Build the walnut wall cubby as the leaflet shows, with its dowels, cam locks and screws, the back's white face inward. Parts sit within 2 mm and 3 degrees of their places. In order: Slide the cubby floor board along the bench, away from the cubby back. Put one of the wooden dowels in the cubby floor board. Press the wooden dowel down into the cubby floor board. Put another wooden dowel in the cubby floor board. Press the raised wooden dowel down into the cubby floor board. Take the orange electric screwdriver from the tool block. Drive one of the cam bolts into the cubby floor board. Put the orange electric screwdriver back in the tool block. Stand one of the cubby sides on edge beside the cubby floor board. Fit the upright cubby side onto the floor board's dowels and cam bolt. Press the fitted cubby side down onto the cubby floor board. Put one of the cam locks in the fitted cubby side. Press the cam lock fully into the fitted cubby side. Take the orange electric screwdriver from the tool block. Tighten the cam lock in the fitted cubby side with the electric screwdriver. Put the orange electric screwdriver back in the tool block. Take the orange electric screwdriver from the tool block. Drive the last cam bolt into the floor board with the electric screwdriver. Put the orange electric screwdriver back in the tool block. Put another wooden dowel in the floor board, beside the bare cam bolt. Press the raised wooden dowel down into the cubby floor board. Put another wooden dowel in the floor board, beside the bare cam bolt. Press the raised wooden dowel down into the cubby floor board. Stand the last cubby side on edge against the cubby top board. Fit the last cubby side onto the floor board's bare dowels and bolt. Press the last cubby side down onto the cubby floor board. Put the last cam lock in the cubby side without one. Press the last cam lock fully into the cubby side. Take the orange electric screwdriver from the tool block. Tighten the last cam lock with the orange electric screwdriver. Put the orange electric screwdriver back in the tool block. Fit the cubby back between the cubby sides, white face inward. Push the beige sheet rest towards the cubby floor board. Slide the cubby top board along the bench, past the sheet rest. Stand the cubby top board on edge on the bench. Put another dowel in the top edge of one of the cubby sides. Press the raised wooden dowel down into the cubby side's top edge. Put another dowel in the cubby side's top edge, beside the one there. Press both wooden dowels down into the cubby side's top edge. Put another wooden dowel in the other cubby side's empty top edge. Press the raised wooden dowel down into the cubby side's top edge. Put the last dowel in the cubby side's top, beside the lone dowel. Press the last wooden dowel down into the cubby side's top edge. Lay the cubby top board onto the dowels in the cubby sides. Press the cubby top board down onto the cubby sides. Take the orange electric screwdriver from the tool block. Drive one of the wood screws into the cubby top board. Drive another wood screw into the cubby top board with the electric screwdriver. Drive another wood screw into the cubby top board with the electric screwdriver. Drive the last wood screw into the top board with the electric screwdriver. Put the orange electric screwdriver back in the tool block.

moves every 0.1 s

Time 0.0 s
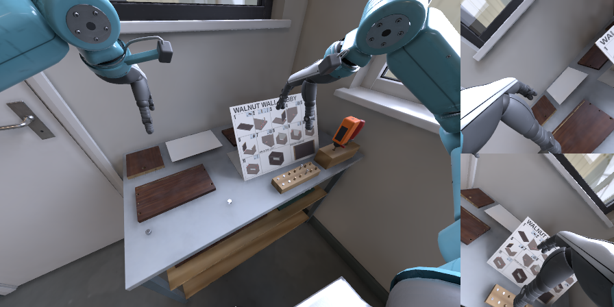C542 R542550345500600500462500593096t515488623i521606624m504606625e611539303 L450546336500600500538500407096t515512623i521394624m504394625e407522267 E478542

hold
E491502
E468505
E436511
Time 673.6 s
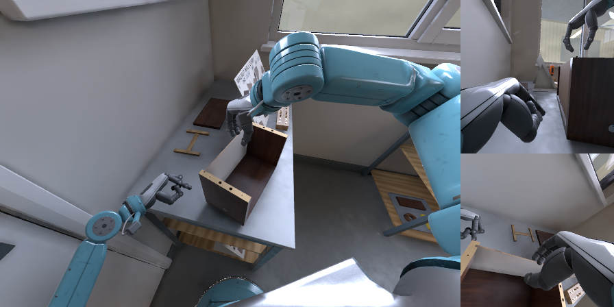C548 R506570329500600500448500585030t515524625i521569625m504569625e591535314 L463614312579557525500541409000t521456580i518453624m506456574e417610209 E484548

L481498464507496502500e500494455
L485497469506497502500e499492461
L488497474505498503500e499492468
L490497479503499503500e499493475
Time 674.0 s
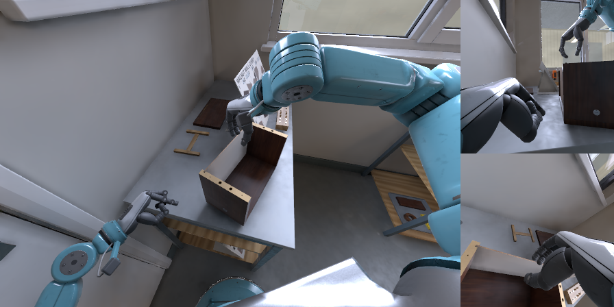C548 R506570329500600500448500585030t515524625i521569625m504569625e591535314 L456613299575557534502549413000t521456580i518453624m506456574e417607192 E484548

L493497485502499502500e499494482
L497498491
L499499496501500500500
hold
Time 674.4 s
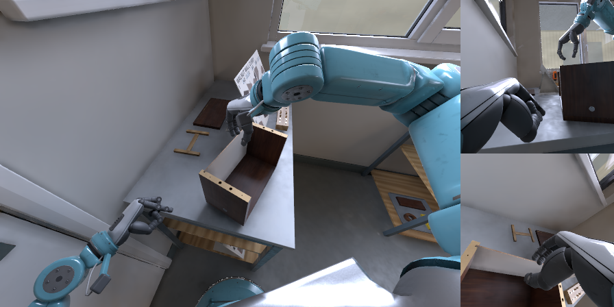C548 R506570329500600500448500585030t515524625i521569625m504569625e591535314 L455612295573558536502551414000t521456580i518453624m506456574e417605186 E484548

hold
hold
hold
B500500505
B500500515
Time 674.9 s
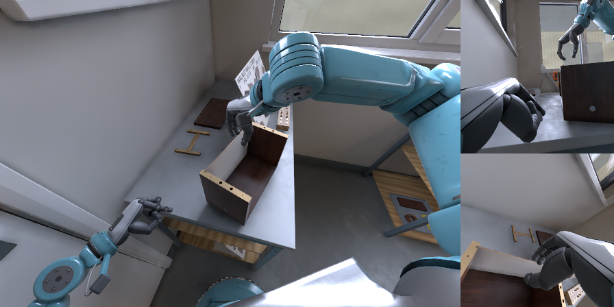C548 R506570329500600500448500585030t515524625i521569625m504569625e591535314 L454612295573558536502551414000t521456580i518453624m506456574e417605186 E484548

B500499527
B501499539
B501500550
B501500560
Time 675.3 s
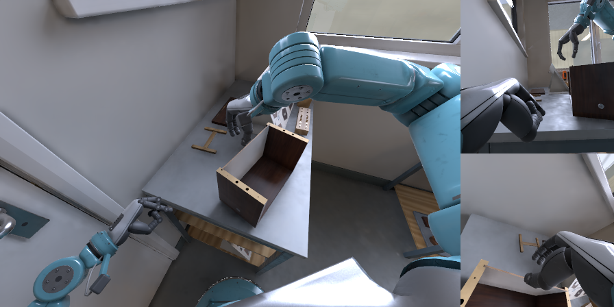C548 R506570329500600500448500585030t515524625i521569625m504569625e593535312 L454612295573558536502551414000t521456580i518453624m506456574e416605188 E484548

B501500567
B502499572
B502499575
B501499576
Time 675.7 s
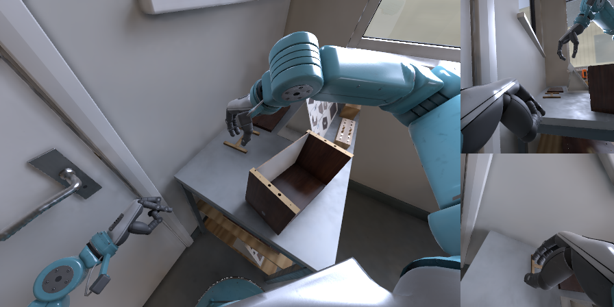C548 R506570329500600500448500585030t515524625i521569625m504569625e594535311 L454612295573558536502551414000t521456580i518453624m506456574e416605189 E484548

B501500576
B501500573
B501500568
B501499560
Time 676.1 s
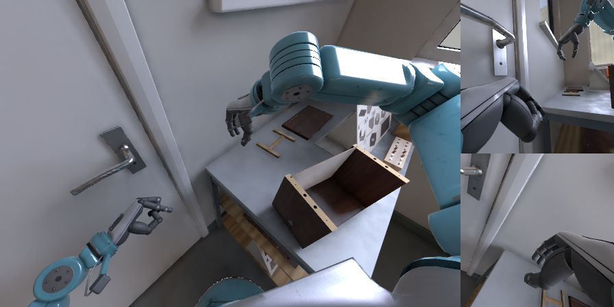C548 R506570329500600500448500585030t515524625i521569625m504569625e591535314 L454612295573558536502551414000t521456580i518453624m506456574e417605186 E484548

B501499551
B501500541
B501500530
B500500518
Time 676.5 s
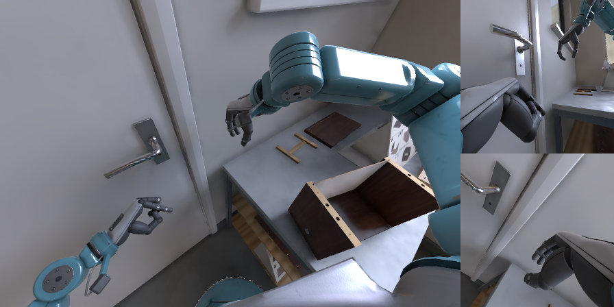C548 R506570329500600500448500585030t515524625i521569625m504569625e592535313 L454612295574557536502551414000t521456580i518453624m506456574e417605187 E484548

hold
hold
hold
hold
hold
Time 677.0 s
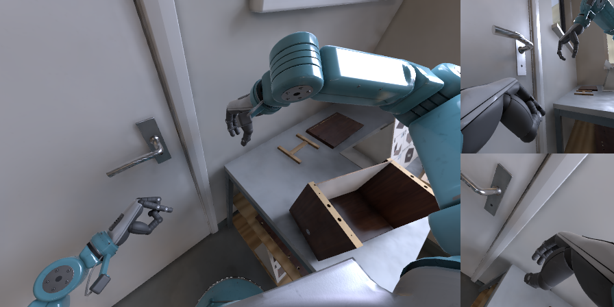C548 R506570329500600500448500585030t515524625i521569625m504569625e591535314 L454612295573558536502551414000t521456580i518453624m506456574e417605186 E484548

E488496
E462485
E430472
E408463
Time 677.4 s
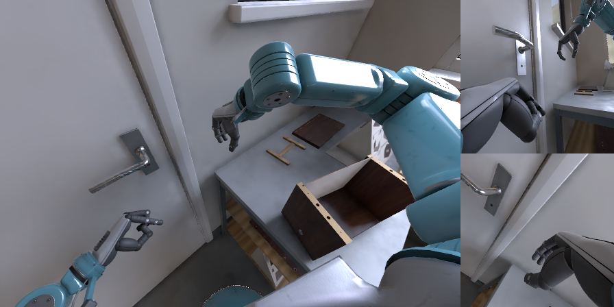C545 R493571328500600500437500578030t515524625i521569625m504569625e580536324 L446613288568558545513551415000t521456580i518453624m506456574e424606175 E477545

E406462
E426470
hold
hold
